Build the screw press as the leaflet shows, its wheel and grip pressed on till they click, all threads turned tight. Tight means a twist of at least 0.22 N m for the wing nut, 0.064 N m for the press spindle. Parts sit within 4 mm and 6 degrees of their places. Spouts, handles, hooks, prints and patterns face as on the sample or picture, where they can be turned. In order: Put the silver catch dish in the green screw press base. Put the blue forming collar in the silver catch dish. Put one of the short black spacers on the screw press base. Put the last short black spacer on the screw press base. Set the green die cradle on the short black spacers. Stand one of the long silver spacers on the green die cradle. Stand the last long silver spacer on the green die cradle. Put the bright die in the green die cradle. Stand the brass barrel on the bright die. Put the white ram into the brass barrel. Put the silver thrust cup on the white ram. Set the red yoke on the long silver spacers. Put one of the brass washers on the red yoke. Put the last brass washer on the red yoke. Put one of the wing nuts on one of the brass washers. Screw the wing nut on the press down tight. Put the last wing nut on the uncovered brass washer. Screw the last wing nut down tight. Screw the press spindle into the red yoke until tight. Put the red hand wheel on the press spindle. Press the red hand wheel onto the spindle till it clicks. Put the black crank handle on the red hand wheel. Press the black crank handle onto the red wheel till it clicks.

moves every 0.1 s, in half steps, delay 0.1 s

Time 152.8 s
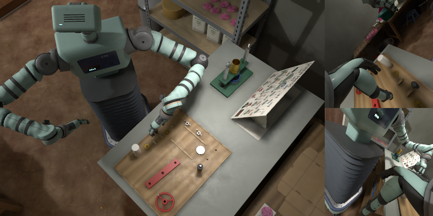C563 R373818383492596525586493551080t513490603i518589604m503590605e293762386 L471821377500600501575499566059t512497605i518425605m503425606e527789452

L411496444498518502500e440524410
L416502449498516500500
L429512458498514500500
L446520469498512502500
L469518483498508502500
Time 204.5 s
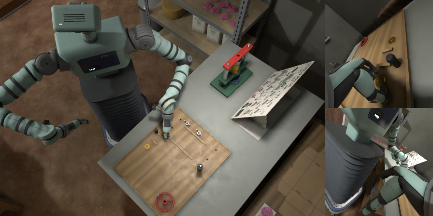C563 R373818383492596526586493551080t513490603i518589604m503590605e293762386 L484861388500600500501500600021t514484590i514438591m505463563e511818481

Li500505500
Lt500498500i500505500
Lt501497500i501505500
Lt501496500i501505500
Lt500499499i500502499m500500499
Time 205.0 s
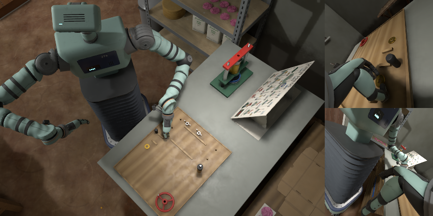C563 R373818383492596526586493551080t513490603i518589604m503590605e293762386 L484861388500600500501500600015t514482591i514444592m505463563e511818481

Lt500496499i501504498m500500497
hold
Lt500495499i501505498m500500497
Lm500500497
hold
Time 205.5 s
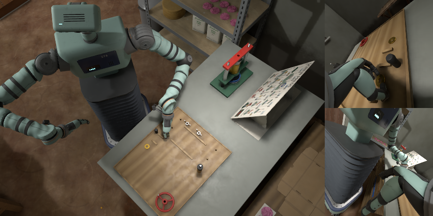C563 R373818383492596526586493551080t513490603i518589604m503590605e293762386 L484861388500600500501500600015t514481591i515443592m505463560e511818481

hold
L500494502m500500497
L500488502
L500482502
L502476502
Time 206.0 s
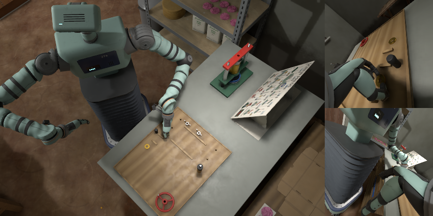C563 R373818383492596526586493551080t513490603i518589604m503590605e293762386 L484860388500600500501500600015t514481591i515443592m505463556e511818481

L515464507500498500500
L535456515500496500500
L560450523500492500500
L580444527500488500500
L588442532500488502500e539442541
